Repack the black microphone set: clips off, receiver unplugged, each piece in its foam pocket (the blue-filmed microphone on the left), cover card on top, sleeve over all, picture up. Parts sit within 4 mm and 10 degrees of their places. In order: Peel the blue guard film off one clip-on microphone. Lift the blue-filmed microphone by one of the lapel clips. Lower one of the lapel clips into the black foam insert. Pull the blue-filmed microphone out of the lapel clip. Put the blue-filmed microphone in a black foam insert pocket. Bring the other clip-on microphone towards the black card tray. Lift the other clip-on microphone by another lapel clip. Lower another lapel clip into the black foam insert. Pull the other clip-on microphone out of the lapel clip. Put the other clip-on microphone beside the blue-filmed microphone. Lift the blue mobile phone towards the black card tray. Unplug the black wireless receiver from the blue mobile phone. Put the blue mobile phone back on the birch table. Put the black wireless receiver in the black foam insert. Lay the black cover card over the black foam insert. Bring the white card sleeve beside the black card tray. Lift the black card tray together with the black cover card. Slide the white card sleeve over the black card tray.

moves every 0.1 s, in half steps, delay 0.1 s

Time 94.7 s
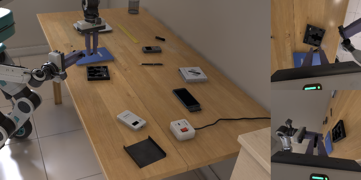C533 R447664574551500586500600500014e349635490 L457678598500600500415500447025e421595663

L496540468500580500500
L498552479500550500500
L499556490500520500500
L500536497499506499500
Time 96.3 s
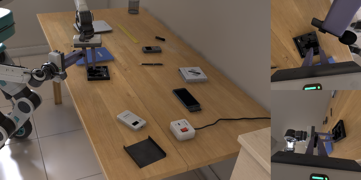C533 R447664575551500586500600500014e349635490 L456695594505600502400505495025e421604657

hold
hold
L500500500500500500510
L501500501500500500509
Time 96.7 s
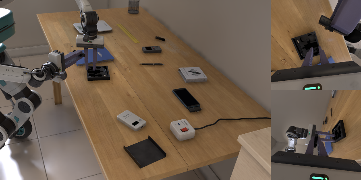C533 R447664575551500586500600500014e349635490 L456696594500600500400500495025e421607656

hold
hold
L500498500497502500500
L497494503484504502500
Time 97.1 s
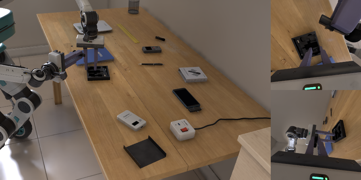C533 R447665574551500586500600500014e349635490 L456696594500600499400500496034e421607657

L492488506466508503500
L486492509442516505500
L480498509424520506500
L479498513417522508500
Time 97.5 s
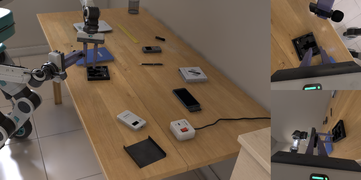C533 R447665575551500586500600500014e349635490 L453694595495592460400497507034e420613684

L483494514422520508500
R500500500 L493504513452512503500
L499516504
L499516496496500501500
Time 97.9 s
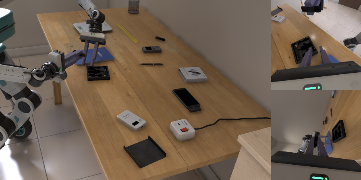C533 R447664575551500586500600500014e349635490 L451695597488571431402500518034e413627700

L500512494
L500508497
L499502496
L497500494
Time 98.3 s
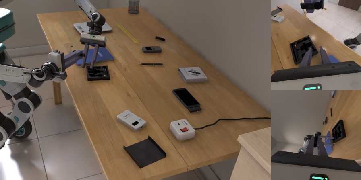C533 R447665575551500586500600500014e349635490 L451697597487571430402499517034e413628699

L496500493
L496502493
L497502494
L503502500
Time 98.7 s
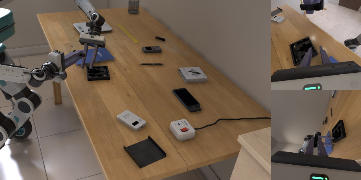C533 R447664575551500586500600500014e349635490 L451696595488571430401500517034e414628698

L504502504
hold
L501500499
L499500496
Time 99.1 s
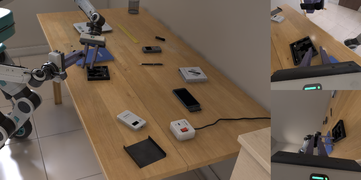C533 R447665575551500586500600500014e349635490 L451697596487571430402499517034e414628698

L497500494
L497500497
L499500499
hold
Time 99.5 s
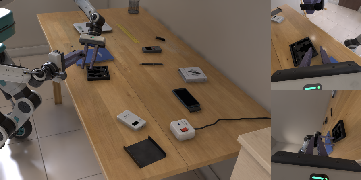C533 R447664575551500586500600500014e349635490 L451697595487571430402500517034e414628698

hold
R486476534 L500488503
R471452567 L499472504504498499500e503472508
R467444577 L499456499521488496500e516434496
R469446574 L500452494535480496500
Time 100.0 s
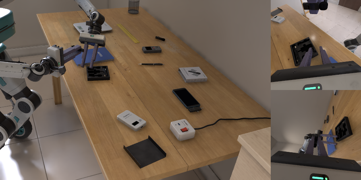C533 R443658584551500586500600500014e348634488 L451693595489573433401500515034e415621698

R479458569 L501468496528486497500
R492470562
R507484552
R516494538 L500500500
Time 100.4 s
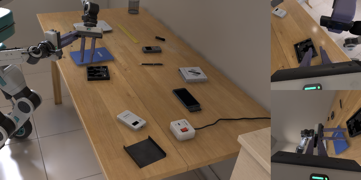C533 R440649599551500586500600500014e352635491 L451687595496583445400500507034e417613695

R513500518
R504500504
hold
hold
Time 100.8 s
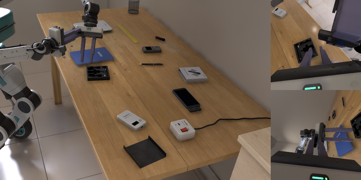C533 R442649602551500586500600500014e354635493 L451687595496583444400500507034e417613695

R500524480487498482500 L530478513514466503540
R500548458474494463500 L558454527530430507540
R501558439479494473500 L562446525530414510540
R504562431490498496500 L554456522521406513540
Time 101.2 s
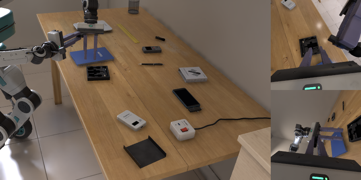C533 R442656596549502587517598489014e351636492 L459680598509590457404497473034e418601691

R507554431507502516500 L540454517511400514540e500434458
R509540433524506530500e484508493 L521444510503398514500
R512522459524506527500 L501438504497400517500
R513508496 L483440500493400521500
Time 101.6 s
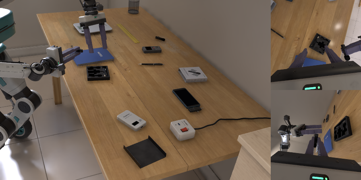C533 R444666581550501586503600497014e349638490 L466669601524594477449492414080e418588683

R511502517503502503500 L466446497490400524500
R511500517 L448450493492402528500
R509500514 L442468479496404530500
R509500514 L447490462502404530500e495476425
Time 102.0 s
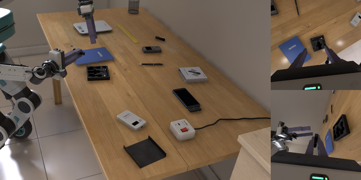C533 R446667584551500586500600500014e351639493 L457657600519597487524483404080e416580675

R509500511 L453508448506402531500
R509500511 L456518439509404528500
R506500511 L469516455506434520500
L487506482503474508500
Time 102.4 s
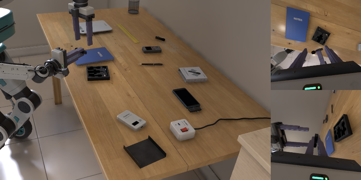C533 R448667587551500586500600500014e353640494 L447659588502600500583498444080e415580656

hold
L503500500499500499500
L501500499
hold
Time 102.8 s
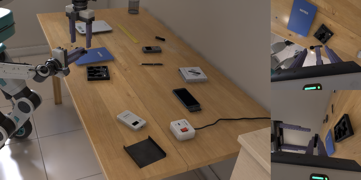C533 R448667587551500586500600500014e353640494 L446660587500600500586500449080e415581655

hold
L501510501
L503524500501498501500
L503528500
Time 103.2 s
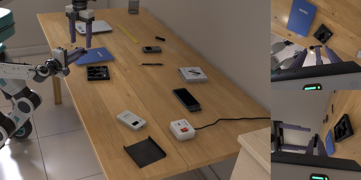C533 R448667587551500586500600500014e353640494 L446661587500600500586500449080e416582655

L500526500
L499518501
L500512500
hold
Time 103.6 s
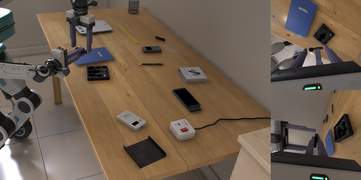C533 R448667587551500586500600500014e353640494 L446666587500600500586501450080e417584654

hold
L500500500500500500480
hold
hold
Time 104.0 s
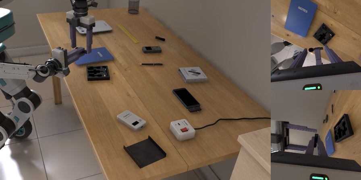C533 R448667587551500586500600500014e353640494 L447666587500600500586501450079e417584654

hold
hold
hold
L500500500500500500494
hold
hold
R500500500500500500514
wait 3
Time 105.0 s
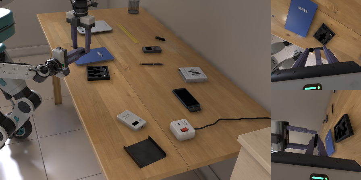C533 R448667587551500586500600500020e353640494 L446666587499600500586501450065e417584654

hold
hold
R494500492
R480500466
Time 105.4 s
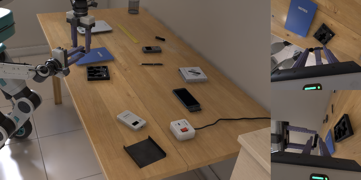C533 R448667587551500586500600500028e353640494 L446667587499600500586501450065e417584654

R470500451
R481500468
R494500492
hold
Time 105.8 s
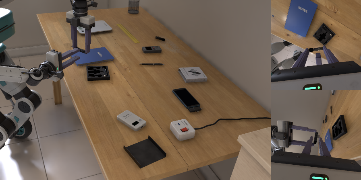C533 R444667580551500586500600500028e347638490 L446667587499600500586501450065e417584654

hold
hold
R493500482 L509508506500540500500
R484500459 L516516513500578500500
R481500451 L518520515500590500500
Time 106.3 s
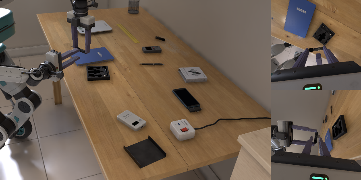C533 R443667577552500586500600500028e345637488 L448668588499600501574501433065e418586655

R480500455500498500500 L518518515499592499500
R479500456500496500500 L517518514499592499500
R476500456500494500500 L517518514500592500500
R473500456500492500500e487480487 L518516513500592500500
